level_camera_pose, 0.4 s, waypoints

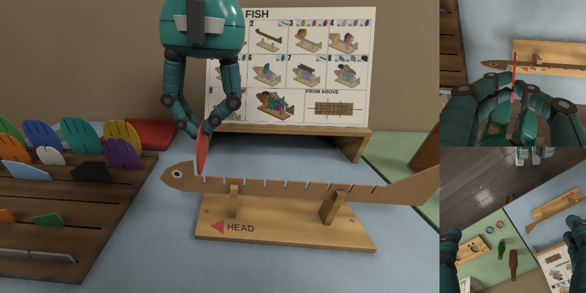R 276 -201 -15, 0 100 0, -85 0 53, 126, tips 0 -75 146, 12 74 147, -12 74 147. L -26 107 228, -7 100 1, 99 7 -8, 0, tips 0 8 145, 12 -7 146, -12 -7 146. Base. Head 32 32. Camera 283, 0 53 85, 100 0 0
R569450246500600500415500553126t500500500i500500500m500500500 L494527307493600501599507492000t500500500i500500500m500500500 B500500500 E500500

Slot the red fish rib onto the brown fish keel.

R569450246501600501415500553126 L494528307494600501599506492000t500488494i500510496m500510496 E499500
